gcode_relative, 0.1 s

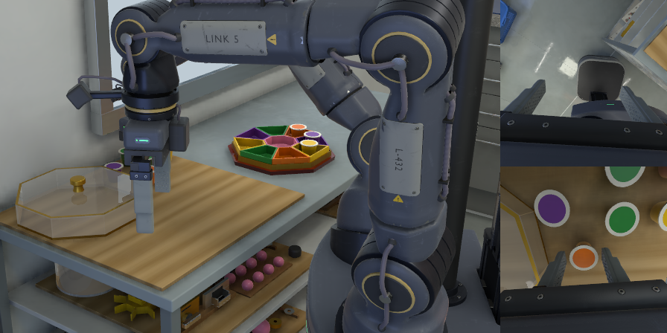R 524 -419 46, 0 0 -100, -51 -86 0, 52. L 386 199 265, 0 0 -100, 0 -100 0, 110. Base. Camera 202 1103 705, 6 -92 -39, -100 -7 2

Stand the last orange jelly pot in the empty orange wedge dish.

T1 G91 G1 X0.0 Y0.0 Z0.0 A0.0 B0.0 C0.0 S36.6
